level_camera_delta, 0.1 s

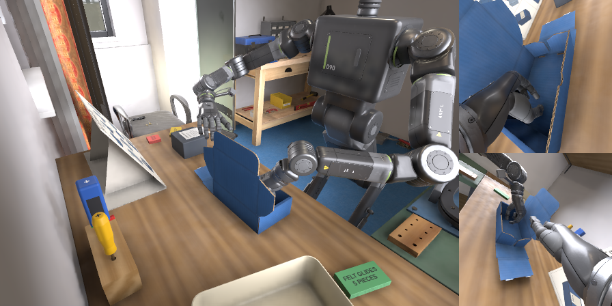R -52 422 802, 6 93 -37, 16 -38 -91, 0, tips 64 95 80, 23 80 105, 4 84 112, -13 78 106, -31 68 91. L 85 537 588, 0 100 -1, 98 0 -21, 7, tips 15 -27 122, 17 -55 121, 6 -44 72, -10 -40 63, -21 -39 57. Base. Camera 553, 0 51 86, 100 0 0

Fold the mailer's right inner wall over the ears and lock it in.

R499501498500500500500t500501500i500500500m500500500r500500500l500500500 L502515501500500500507t500502502i498485504m500500502r500500502l500500502 B500500500
